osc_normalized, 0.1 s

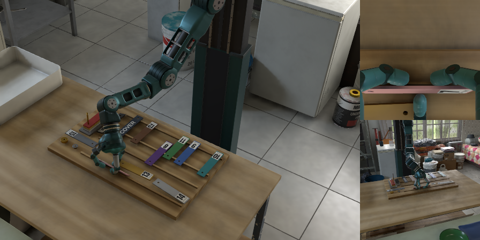R 639 -102 26, 22 -2 -98, -56 -82 -11, 33, tips 0 -25 136, 21 12 136, -21 12 136. Base. Camera 1652 707 1326, -69 -35 -64, -48 88 3

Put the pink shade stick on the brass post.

[0.001, 0.000, 0.024, 0.000, 0.000, 0.000, 0.55, 0.000, 0.000, 0.000, 0.000, 0.000, 0.000, 0.000, 0.000, 0.000, 0.000, 0.000, 0.000]
